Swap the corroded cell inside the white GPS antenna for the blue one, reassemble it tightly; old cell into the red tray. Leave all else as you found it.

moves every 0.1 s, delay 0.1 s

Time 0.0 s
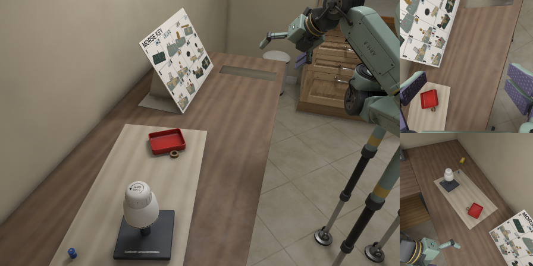C540 R560598463462577551590543501120e628602372

hold
B502502502
B506507507
B511513513
B516520520
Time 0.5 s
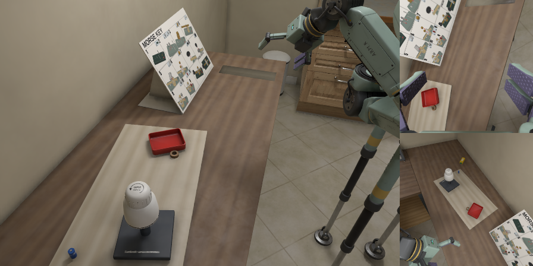C540 R558598461461577550590543502120e627602371

B521527525
B525532531
B528536534
B531539538
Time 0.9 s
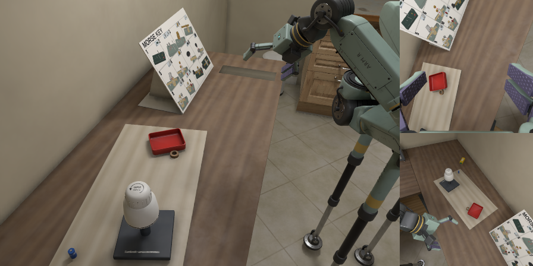C540 R543598442457577547590543510120e621602360

B532540539
B533541541
B532541539
B532541539
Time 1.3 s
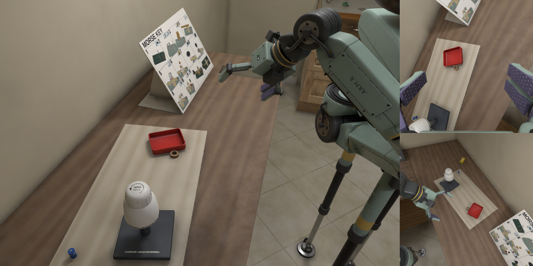C540 R525598412452577542588543520120e611602340

B529538537
B526533532
B523528528
B519523523
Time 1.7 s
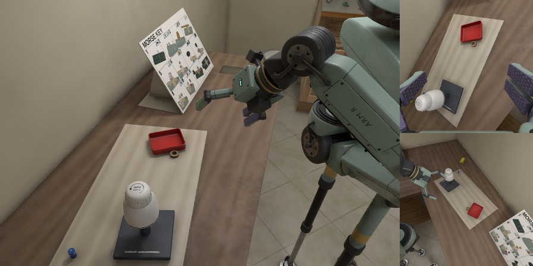C540 R511598384448577537585543529120e605602321

B514517517
B508510510
B503504504
hold
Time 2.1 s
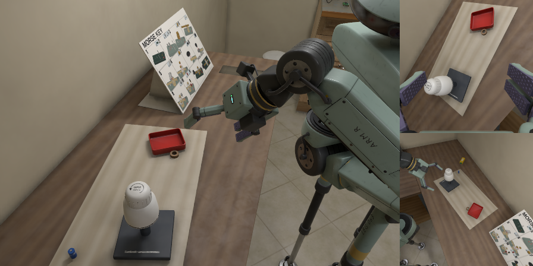C540 R506598372447577534584543533120e602602311

hold
hold
hold
R495501498497502499500
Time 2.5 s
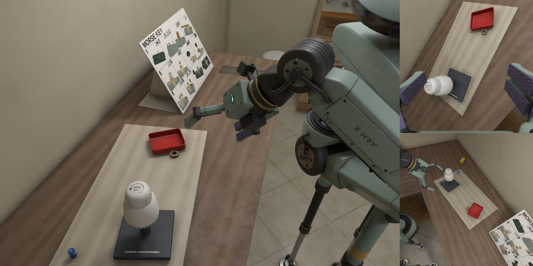C540 R507598372447577534584543533120e602602311

R489502495494504498500
R482504492491506497500
R479505490488508497500
R476505489487509496500
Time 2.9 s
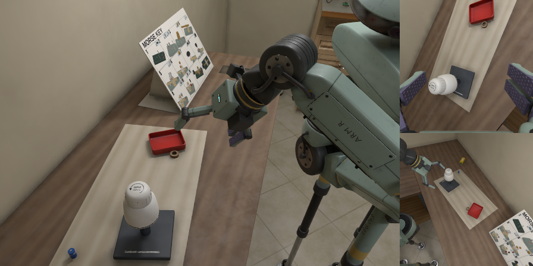C540 R502599370451581531587543525120e597599311

R475505488486509496500e460493500
R474506488485509496500e456498499
R474506488486509496500e456501500
R474505488486509496500e458500503
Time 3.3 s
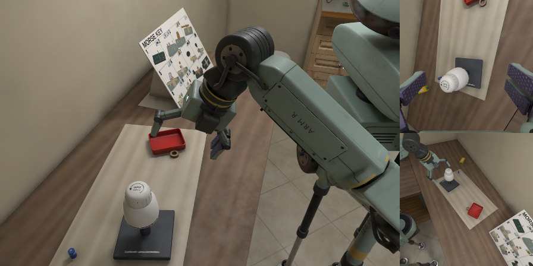C540 R491601365460589520591541503120e580595312

R473505488485509497500e463497506
R473505488485509497500
R474505488485509496500e471493510
R477505489486508497500e473495510
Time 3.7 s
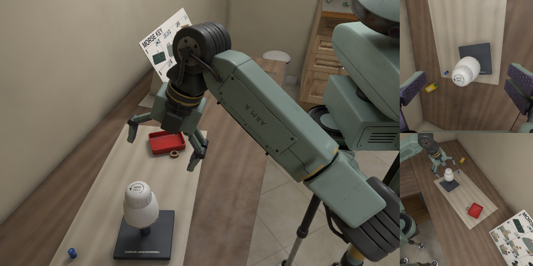C540 R479604359468595504592532480120e564594314

R479505490488507497500
R485503492491505498500
R490501495494504499500
R495501498
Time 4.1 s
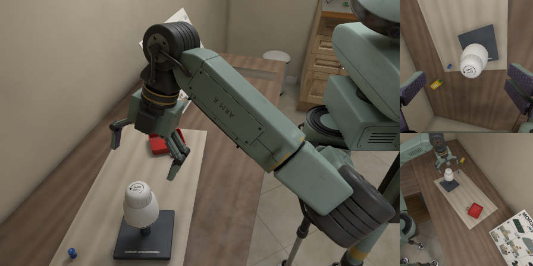C540 R471606356472596493591524467120e555591318

hold
R500500500
hold
R500500499499500500460
R499502498500503498460
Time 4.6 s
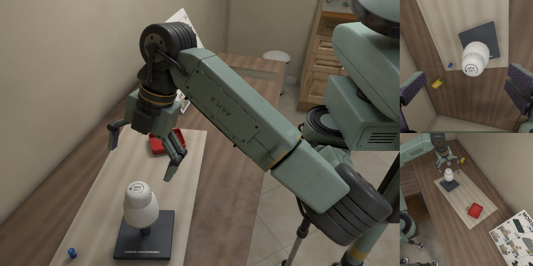C540 R470606355472595491591523465120e554591318

R498505497501506496460
R497508496501508493460
R497509495501510491464
R497510494501512490500
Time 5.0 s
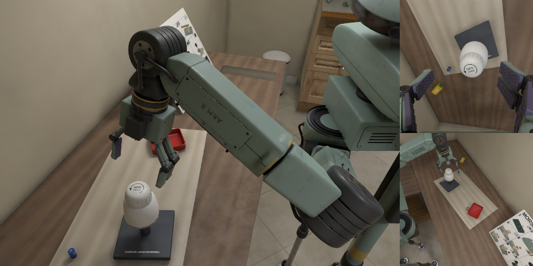C540 R469608354478597494589517457097e552592319

R497511493501513490500
R497513493501513490500
R497516493501512490500e490501504
R497519494501510492500e497498502
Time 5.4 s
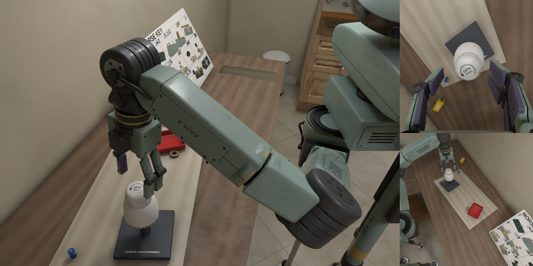C540 R468613351493600499580505440074e545595320

R498521496501507495500e499502499
R499520498
R499517499500501499500
R500509500
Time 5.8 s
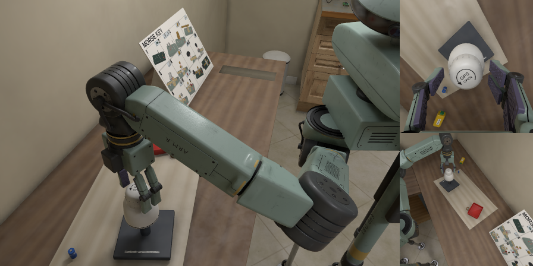C540 R467622349500600500575500434074e544597320

hold
hold
hold
R500500500500500500466
hold
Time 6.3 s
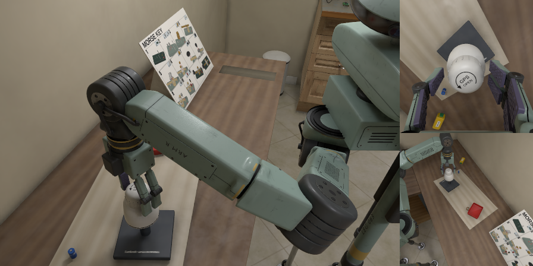C540 R467624349500600500575500434074e544598319

hold
hold
hold
hold
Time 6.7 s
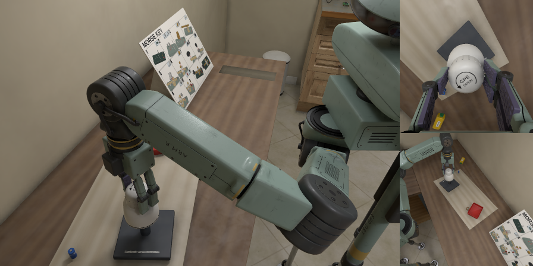C540 R467624349500600500575500433056e544598319

hold
hold
R501500500500497500500
R501500500500491500500
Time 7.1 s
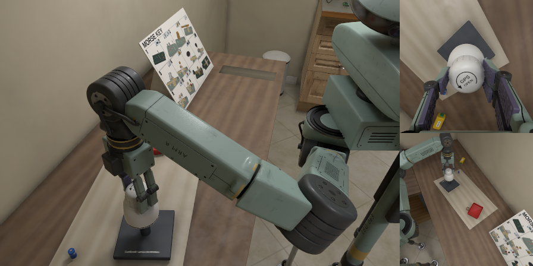C540 R467624349500600500575500433052e544598319

R500500500500478500500
R500500500500461500500
R500500500500451500500
R500500500500448500500
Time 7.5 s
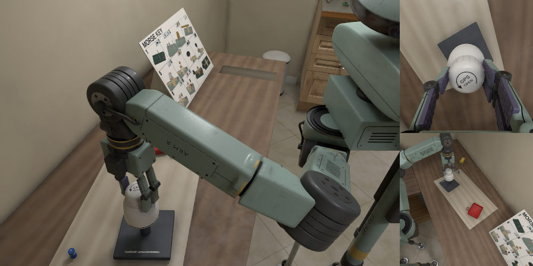C540 R467624349500600500592500460052e546595320

R500500500500447500500
R500500500500448500500
R500500500500448500500e503495502
R500500500500448500500e500501500
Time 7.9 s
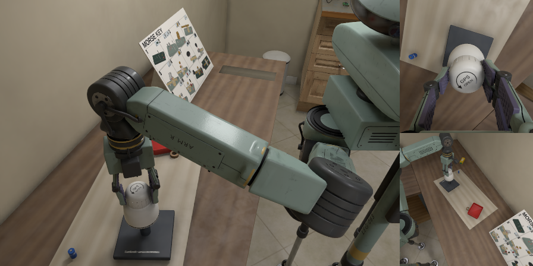C540 R467623349500600500594500535052e549589322

R499500500500447500500e499502500
R499500500500448500500e499500500
R499500500500449500500e499500500
R499500500500448500500
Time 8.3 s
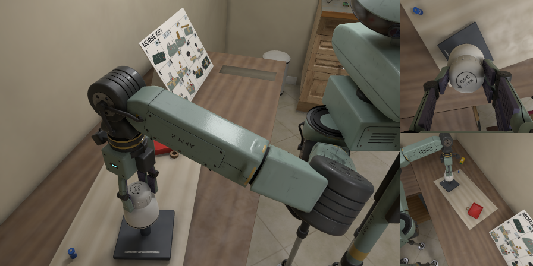C540 R467623349500600500550500586052e549589322

R499500500500447500500e500500500
R499500499500448501500e500501499
R498500499500447501500e499502499
R498500499500447500500e500499501
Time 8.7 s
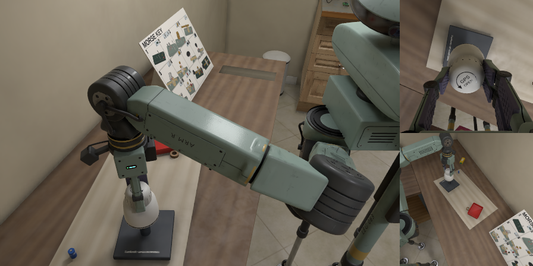C540 R467623349500600500467500594052e549589322

R498500499500448500500e499502499
R499500499499449501500e501499500
R499500498499447501500e500501499
R499500498500448500500e501499501
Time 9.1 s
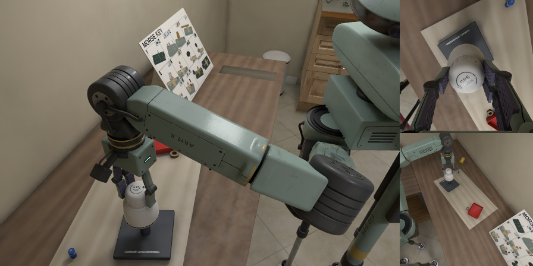C540 R467623350500600500410500543052e549589322

R499500498500449500500e499501500
R499500498500449500500e500499500
R499500498499448500500e499502499
R500500498499448500500e500499501
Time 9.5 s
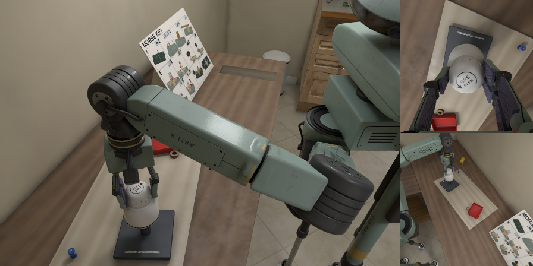C540 R467623350500600500405500468052e549589322

R500500498500460500500e501499500
R500500498500480500500
hold
hold
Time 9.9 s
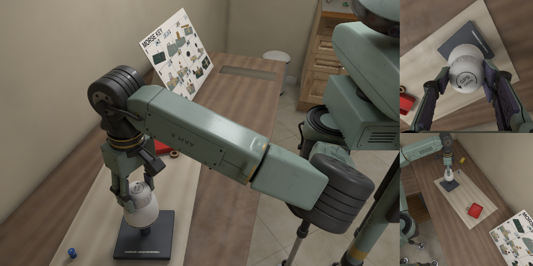C540 R467623350500600500437500422052e549588322

R500500498500506500510
R500500498500514500500
R500500498499531500500
R500500500499546500500
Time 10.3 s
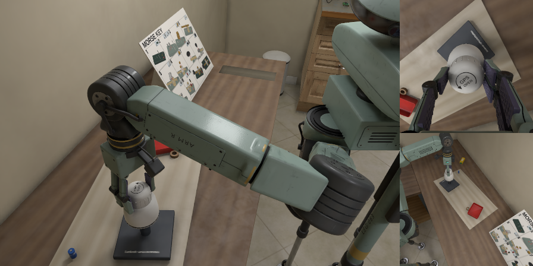C540 R467623349500600500433500426055e549589321

R500500501500554500500e490519494
R500500500500555500500
R500501500500554500500
R500500500499555500500e497504500
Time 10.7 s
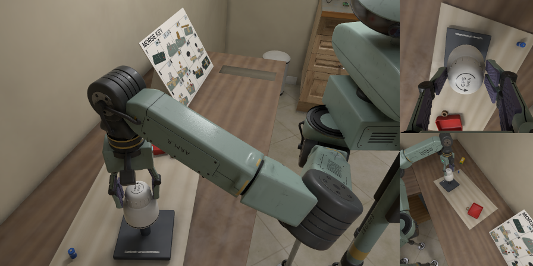C540 R467623349499600500400499494063e545596319

R500500500499554500500
R501500500500554500500e501499500
R500500500500554499500e500497501
R500500500499555500500e499500500
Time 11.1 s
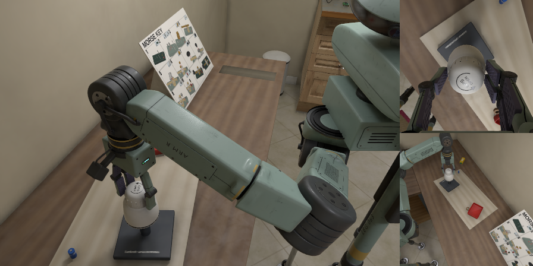C540 R467623349500600500427500568063e545598319

R500500500500555500500e500499500
R500500500500554500500
R500500500500554500500e501500500
R500501500500554500500e501500500
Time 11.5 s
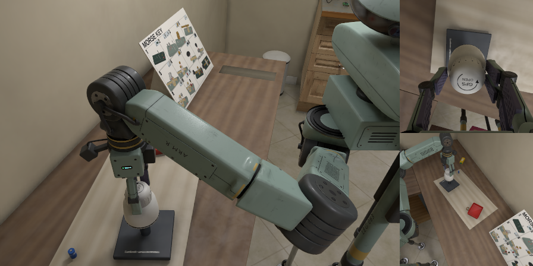C540 R467623349500600500490500600063e544598319

R500500500500554500500e501498501
R500500500500555500500e500499500
R500500500500555500500e501497501
R500500500500555500500e501498500
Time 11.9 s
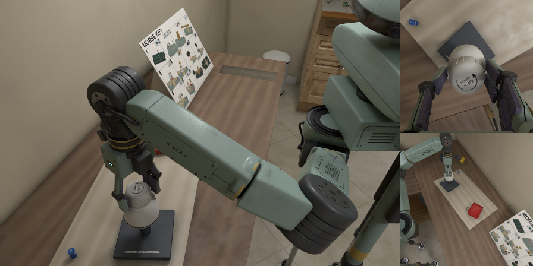C540 R467623349500600500565500576063e544598319

R500500500500555500500e499502500
R500499500500555500500e500499500
R500500500500555500500
R500500500500553500500e501499500
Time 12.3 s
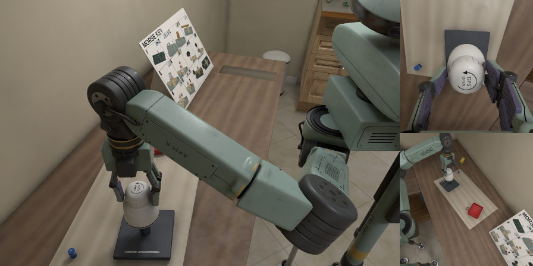C540 R467623349500600500600500503063e545597319

R500501500500555500500e500501500
R500499500500555500500e501498501
R500500500500554500500e500500500
R500500500500554500500
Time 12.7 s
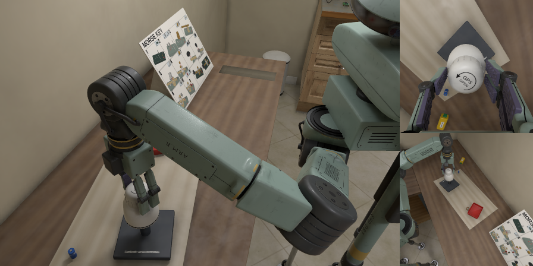C540 R467623349500600500564500423063e544598319

R500500500500555500500e494510498
R499500500500552500500e500500500
R500500500499532500500
R501500500499511500500
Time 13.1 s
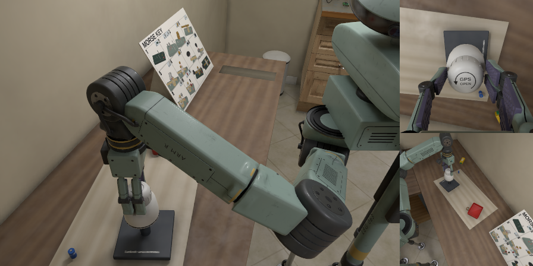C540 R467623349500600500490500401063e543600319

R500500500500502500500
hold
hold
R500500500500494500477e503495501
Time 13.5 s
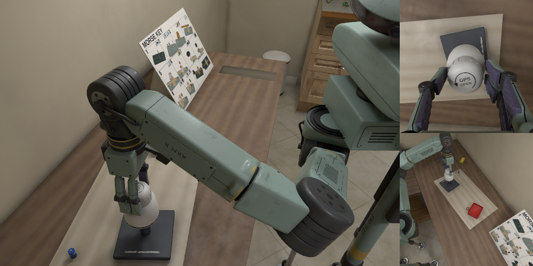C540 R467623349500600500479500402063e544599319

R500500500500486500500
R500500500500470500500
R500500500500454500500
R500500499500447500500
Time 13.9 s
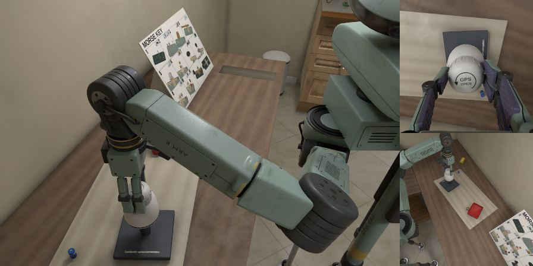C540 R467623349500600500495500400056e545597319

R500500499500445500500
R500500499500445500500e510481507
R500500499500445500500e506488505
R500500499500446500500e502495502
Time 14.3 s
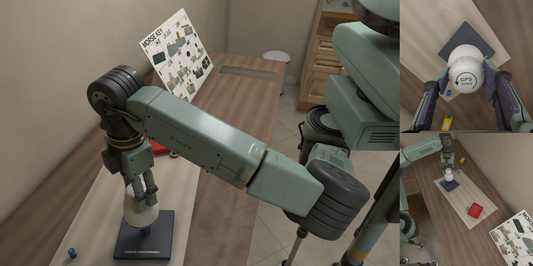C540 R467623349500600500574500433052e548590321

R500500499500445500500e500499500
R500500499500446500500e500499500
R500500499500445500500e498504498
R500500499500444500500
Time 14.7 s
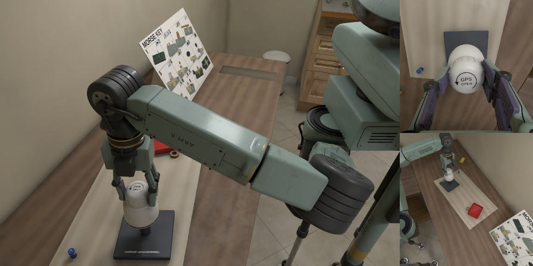C540 R467623349500600500600500507052e549589322

R500500499500444500500e499501500
R500500499500445500500
R500500499500446500500e499502499
R500500499500446500500
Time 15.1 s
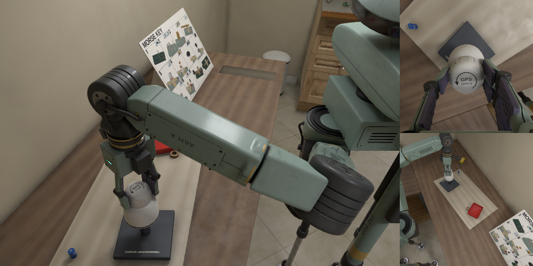C540 R467623349500600500562500578052e549588322

R500500499500445500500e500502499
R500500499500446500500
R499500499500447500500e499502500
R500500499500445500500e499503499
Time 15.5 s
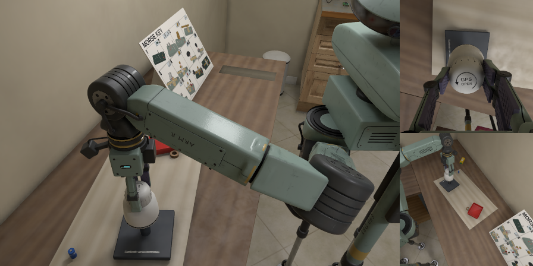C540 R467623349500600500487500599052e549588322

R499500499500445500500e499503498
R500500499500446500500e500499500
R499500499500445500500e500501500
R499500499500445500500e501499501
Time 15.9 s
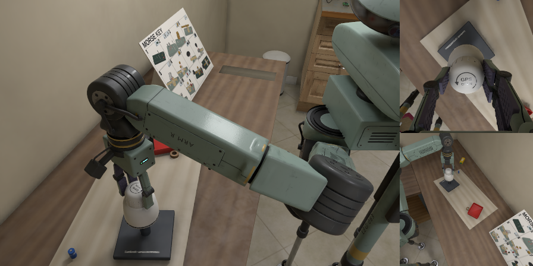C540 R467623349500600500419500559052e549589322

R499500499500445500500e500500500
R499500499500445500500e501498500
R499500499500446500500e500500500
R500500499500444500500e501498501
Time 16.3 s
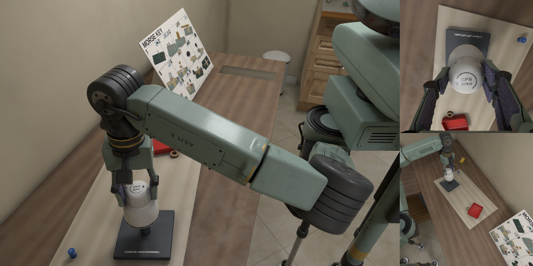C540 R467623349500600500402500482052e549589322

R499500499500449500500e500501500
R499500499500467500500
hold
hold
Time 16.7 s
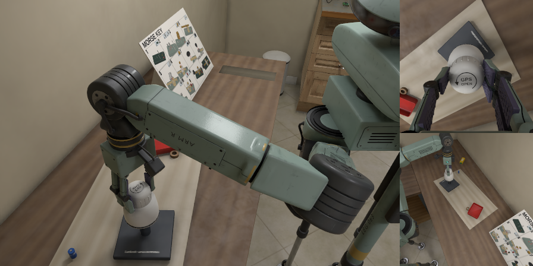C540 R467623349500600500436500424052e549589322

hold
R500500500500500500500
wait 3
R500500499500506500510
R500500499500514500500
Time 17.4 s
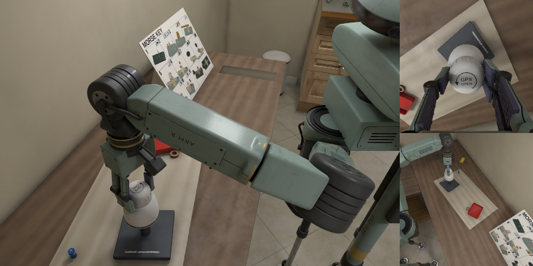C540 R467623349500600500437500422052e549588322

R500500499500531500500
R500501500500546500500
R500500501500553500500
R500500501499554500500
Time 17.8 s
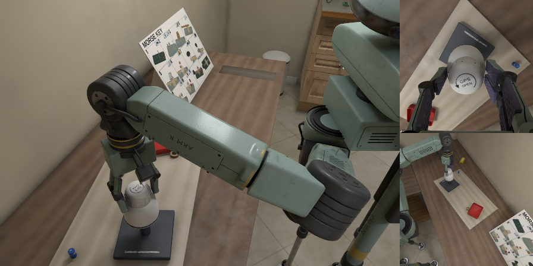C540 R467623349500600500410500456063e548592321

R500500500499555500500
R500500500500555500500e496507498
R499501500500554500500
R500500500500554500500e500500500
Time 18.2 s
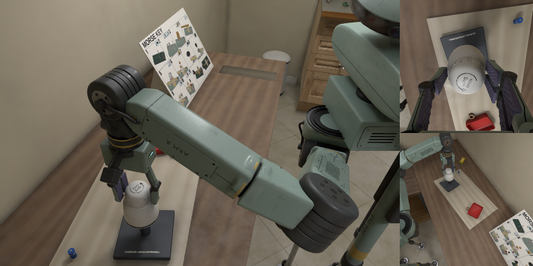C540 R467623349500600500403500525063e545597319

R500500500500555500500e501498501
R500499500500554500500e500501500
R500500501500554500500e500499500
R500501500500554500500
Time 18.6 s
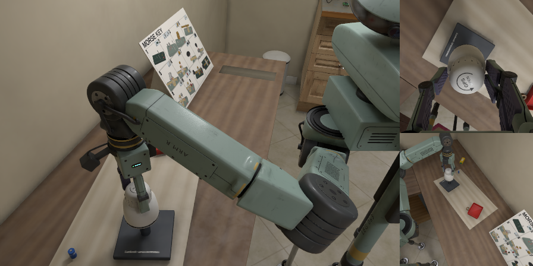C540 R467623349500600500461500592063e544598319

R500500500500555500500e501499500
R500500500500553500500
R500499500499554500500e501498501
R500501500500555500500e502499500
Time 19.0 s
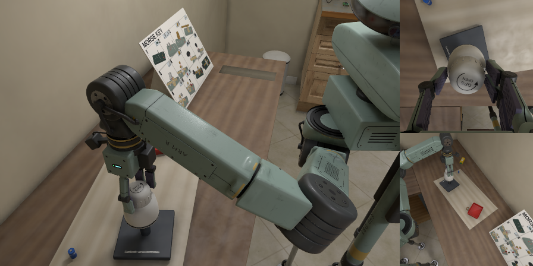C540 R467623349500600500531500595063e544598319

R500500500500555500500e500501500
R500500500500554500500e501499500
R500500500500553500500
R500500500500554500500e501499500
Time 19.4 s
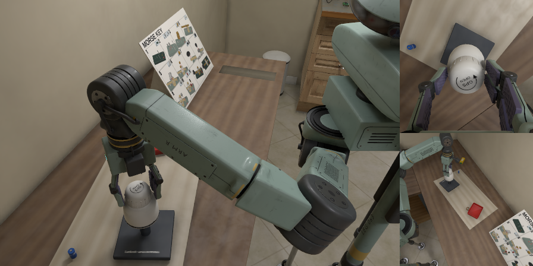C540 R467623349500600500594500533063e544598319

R500500500500555500500e501499500
R500499500500554500500e503495501
R500500500500554500500
R500500500500555500500e500500500
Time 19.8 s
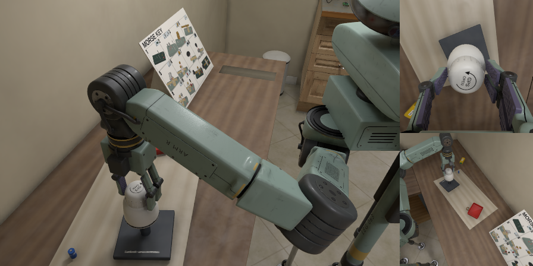C540 R467623349500600500589500455063e545597319

R500501500500554500500e501498501
R500500500500554500500
R500500500500554500500
R500500500500550500500e497507498
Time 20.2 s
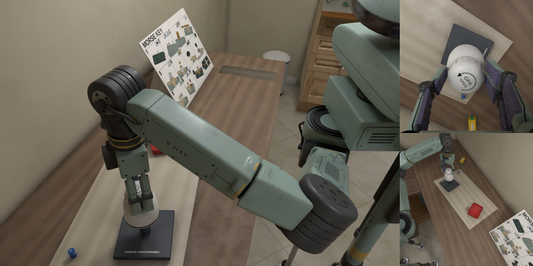C540 R467623349500600500528500404063e544599319

R500500500499532500500
R500500500499512500500
hold
hold
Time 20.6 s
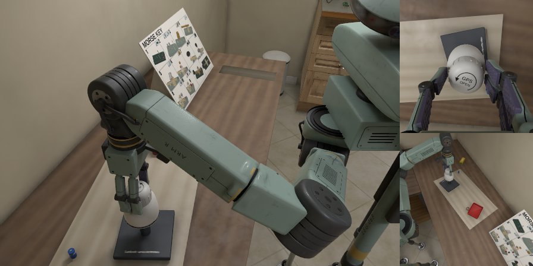C540 R467623349500600500480499402063e543600319

R500500500500494500477
R500500500500485500500
R500500500500469500500
R500499500500455500500e509485503
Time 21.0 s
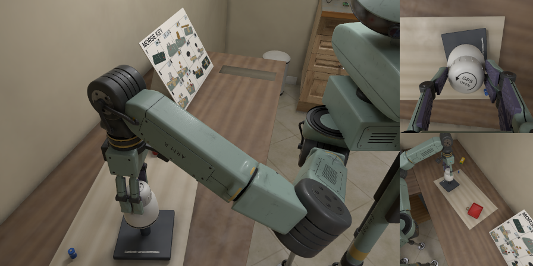C540 R467623349500600499490499401058e543600319

R500499499500447500500
R500499500500445500500
R500499500500445500500
R500499500500446501500
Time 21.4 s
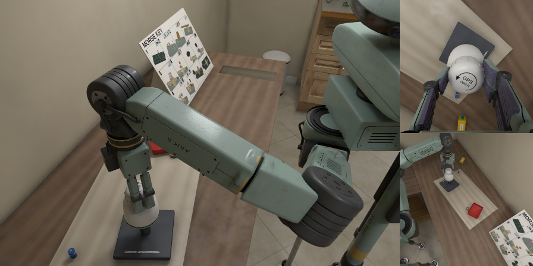C540 R467623349500600500559499419053e546594320

R500499500500446501500e505489504
R500499500500445501500e504494502
R500499500500446501500e501499500
R500499500500445501500e501499500
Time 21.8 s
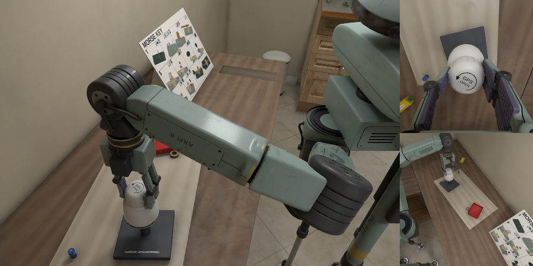C540 R467623349500600500597500477053e549589322

R500499500500447501500e501500500
R500499500500446501500e501499500
R500499500500446501500e499502498
R500499500500446501500
